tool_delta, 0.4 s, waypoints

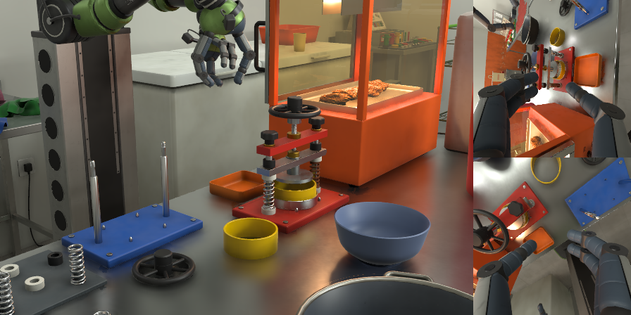R -28 185 1165, 0 100 0, -96 0 -29, 44, tips 0 -31 145, 12 30 146, -12 30 146. L -34 216 1443, 26 50 -82, -39 84 38, 40, tips 0 29 145, 12 -28 146, -12 -28 146. Base. Camera 488, 0 29 96, 100 0 0

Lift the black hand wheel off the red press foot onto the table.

R499499500500500500501t500500500i500500500m500501500 L499500499500500500501t500500500i500500500m500500500 B524474509
